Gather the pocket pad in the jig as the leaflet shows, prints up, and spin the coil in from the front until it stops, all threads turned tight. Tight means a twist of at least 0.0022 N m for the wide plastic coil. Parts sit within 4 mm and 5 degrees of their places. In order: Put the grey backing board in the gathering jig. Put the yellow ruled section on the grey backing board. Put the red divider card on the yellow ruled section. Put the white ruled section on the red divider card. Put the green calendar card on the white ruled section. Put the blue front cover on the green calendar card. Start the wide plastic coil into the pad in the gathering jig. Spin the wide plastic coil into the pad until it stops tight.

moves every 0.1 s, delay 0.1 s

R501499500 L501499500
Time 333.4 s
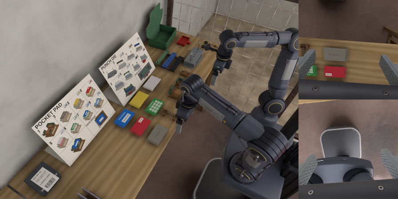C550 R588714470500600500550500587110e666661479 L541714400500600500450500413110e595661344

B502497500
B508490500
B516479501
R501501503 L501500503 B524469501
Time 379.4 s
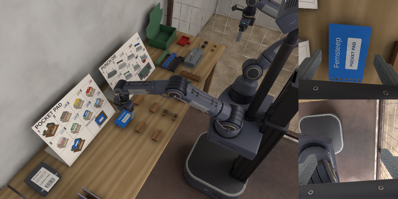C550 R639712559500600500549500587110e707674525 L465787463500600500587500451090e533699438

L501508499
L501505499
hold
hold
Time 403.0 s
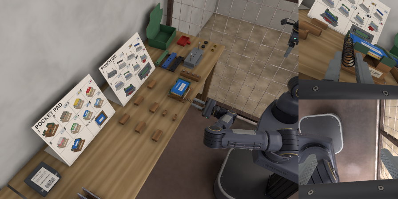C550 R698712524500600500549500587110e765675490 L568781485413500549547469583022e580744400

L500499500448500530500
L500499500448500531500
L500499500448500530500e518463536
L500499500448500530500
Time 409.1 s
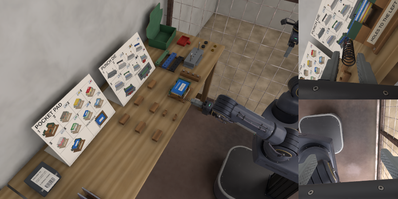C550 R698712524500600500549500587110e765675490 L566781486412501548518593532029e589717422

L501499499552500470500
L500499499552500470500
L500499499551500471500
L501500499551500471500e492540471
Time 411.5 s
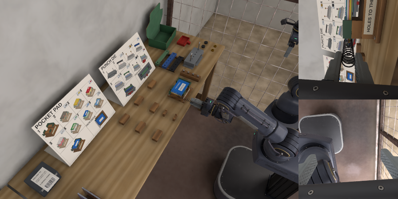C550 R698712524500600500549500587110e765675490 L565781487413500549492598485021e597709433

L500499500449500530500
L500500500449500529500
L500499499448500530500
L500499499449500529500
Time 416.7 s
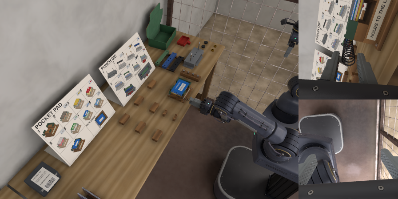C550 R698712524500600500549500587110e765675490 L564781487413500549513596523029e591714426

L500499499552501470500
L500499499552501470500
L501500499552500470500
L501500499551500471500e489539470
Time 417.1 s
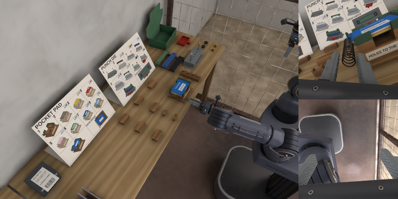C550 R698712524500600500549500587110e765675490 L564781487413500549545542579029e583727412

L501500499551500471500
L501499499548500473491e496538475
L500499499531500483500
L500499500511501494500
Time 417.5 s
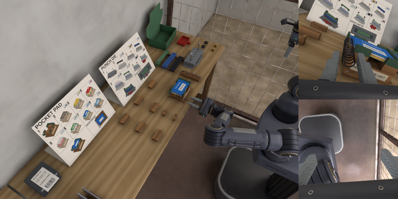C550 R698712524500600500549500587110e765675490 L564781487412501548544459580029e580744400

L501500500502501499500
L501499499
hold
L501499499496500502500
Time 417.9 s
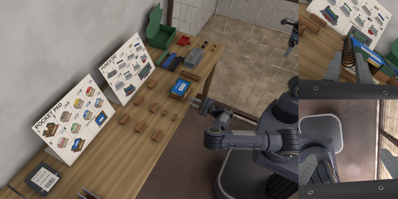C550 R698712524500600500549500587110e765675490 L564781488413500549542449575022e580746398

L501499499479500512500
L501500500460500524500
L500500500450500530500
L500499500450500529500e510459532
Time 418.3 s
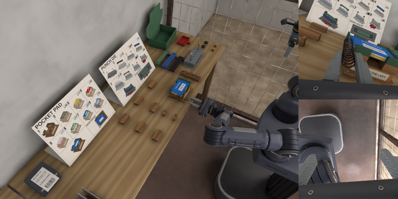C550 R698712524500600500549500587110e765675490 L564781487413500549548481586022e580739403

L500499499449500529500
L500499500448500530500
L500499500448500530500
L500499500449500530500
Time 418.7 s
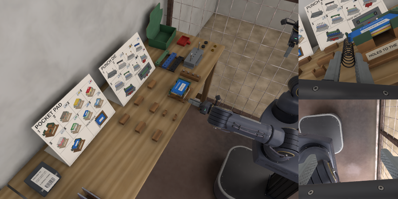C550 R698712524500600500549500587110e765674490 L563781488413500549538562568022e585722416

L500499499448500530500
L500499499448500530500e526475532
L500499500449500530500
L500499500448500530500
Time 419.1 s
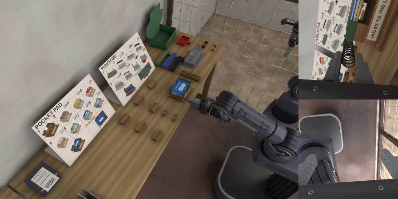C550 R698712524500600500549500587110e765675490 L563781488413500549502600504022e594711429

L500499500449500530500
L500500499448500530500
L500500499449500529500
L500499499448500530500e537493531
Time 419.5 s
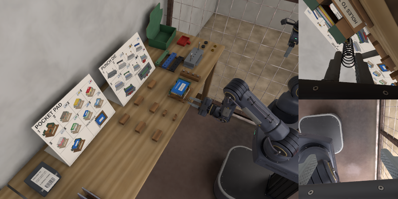C550 R698712524500600500549500587110e765675490 L563781488413500549467575443022e606705442

L500500499448500531500
L500500500449500530500
L500499500448500530500
L501499499449500529500
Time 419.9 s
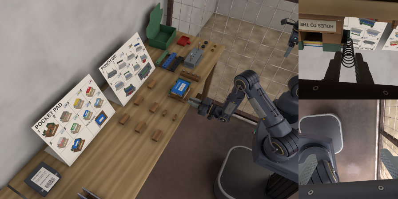C550 R698712524500600500549500587110e765674490 L562781488413500549451487414022e621703455

L500500499449500530500
L500500499449500530500
L500500499449500530500
L500500499449500530500
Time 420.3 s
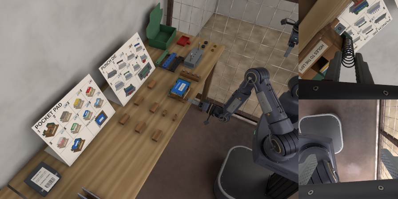C550 R698712524500600500549500587110e765674490 L562781488413500549469422445022e638707465

L500500499449500530500
L500500499450500529500
L500500499450500529500
L500500499448500530500
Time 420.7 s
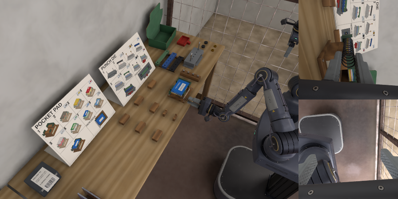C550 R698712525500600500549500587110e765674490 L562781489413500549514404524022e655716473

L500500499449500530500
L500500499452500528500
L500500499470500518500
hold
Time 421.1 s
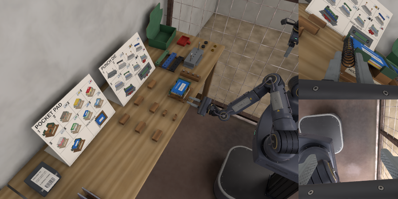C550 R698712524500600500549500587110e765674490 L562781489413500549545458579022e672732476

hold
hold
L500499499500500500507
hold
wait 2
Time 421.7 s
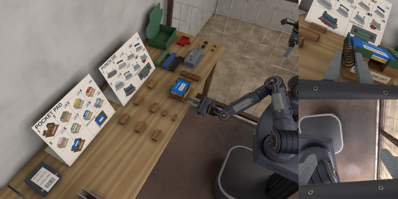C550 R698712524500600500549500587110e765674490 L562781489413500549547470583022e674735476

hold
hold
L501500499512500493500
L501500499532500481500
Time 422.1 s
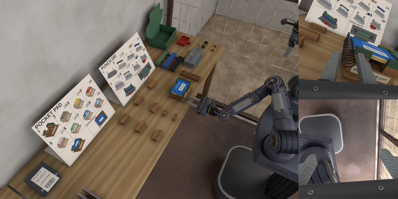C550 R698712524500600500549500587110e765674490 L562781489413500549547468583029e674735476

L500500498546500473500
L499499498550500471500
L500499499551500470500
L501499500551500470500
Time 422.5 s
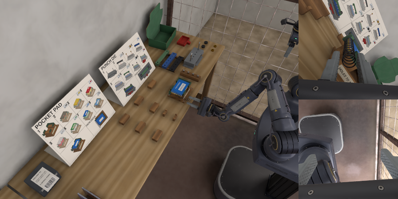C550 R698712524500600500549500587110e765674490 L562781489413500549523412541029e662722475

L500499499552500470500
L500499499552500471500
L500499499551500471500
L500499499551500470500
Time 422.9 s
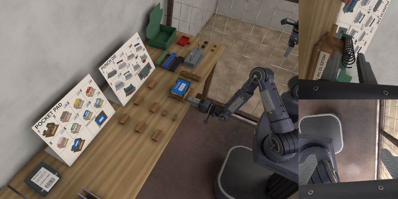C550 R698712524500600500549500587110e765674490 L562781489413500549482407467029e644710468

L500500499551501470500
L500500499552501470500
L500499499551500471500
L500499499552500470500
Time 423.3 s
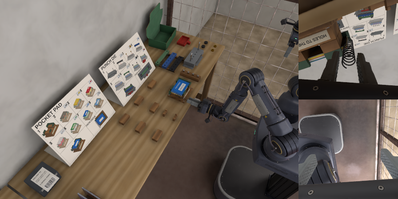C550 R698712525500600500549500587110e765674490 L562781489413500549454468417029e627704459

L500499499552501470500
L500499498552501470500
L501499498552500470500
L501500499551500470500
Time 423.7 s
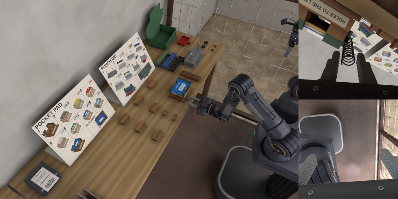C550 R698712524500600500549500587110e765674490 L561781489413500549459552425029e611704446

L500499499551500471500
L500499499552501470500
L501499499552501471500
L501500499552500471500
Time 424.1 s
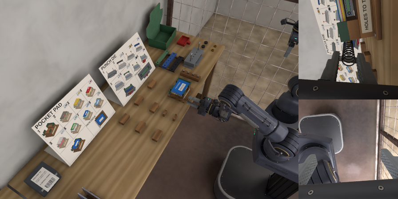C550 R698712524500600500549500587110e765674490 L561781489413500549492599485029e598708433

L501500499552500470500
L500499499551500471500e479524470
L500499499551501471500
L501500500551501471500
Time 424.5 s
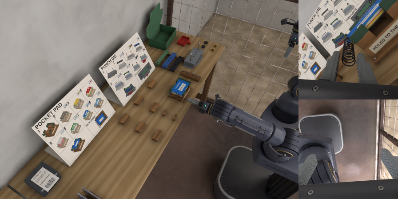C550 R698712524500600500549500587110e765675490 L562781489413500548531576556029e587718420

L501500499552500470500
L501499499551500471500e488537470
L500499499551500471500
L501500499552501470500e495541472
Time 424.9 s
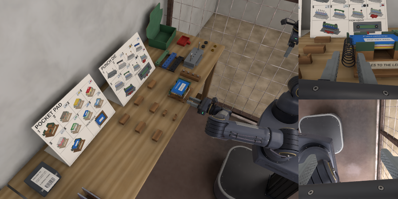C550 R698712524500600500549500587110e765675490 L562781489413500549548511587029e581733407

L500499499541500477491
L501499500520500489500
L501499500
hold
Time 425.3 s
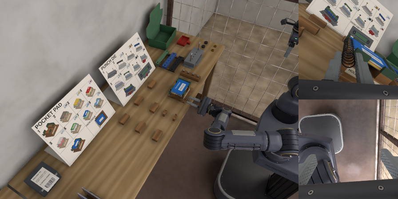C550 R698712524500600500549500587110e765675490 L562781489413500549542449575022e580746398

L500499499489500507500
L500499499469500518500
L500500500454500527500
L500500500449501530500e508457530
